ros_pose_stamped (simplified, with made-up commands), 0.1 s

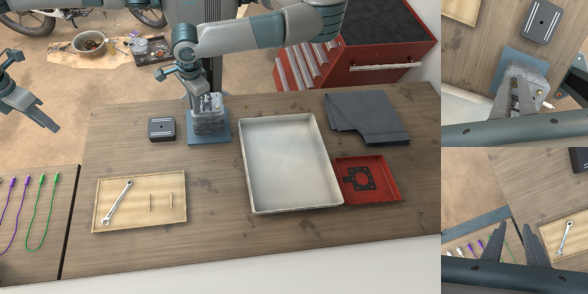R 559 -510 226, 0 0 -100, 52 85 0, 33. L 511 -63 186, 0 0 -100, -88 -48 0, 12. Base. Camera 973 -44 813, -43 7 -90, 12 99 2
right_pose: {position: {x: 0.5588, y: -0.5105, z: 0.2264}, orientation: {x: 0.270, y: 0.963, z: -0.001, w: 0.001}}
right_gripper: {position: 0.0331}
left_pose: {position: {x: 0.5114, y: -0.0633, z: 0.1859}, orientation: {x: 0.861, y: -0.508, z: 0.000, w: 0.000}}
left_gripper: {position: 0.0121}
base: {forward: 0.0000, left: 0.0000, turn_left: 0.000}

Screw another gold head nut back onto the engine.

left_pose: {position: {x: 0.5076, y: -0.0639, z: 0.1850}, orientation: {x: 0.688, y: -0.726, z: -0.001, w: 0.001}}
left_gripper: {position: 0.0001}
base: {forward: 0.0000, left: -0.0002, turn_left: 0.000}
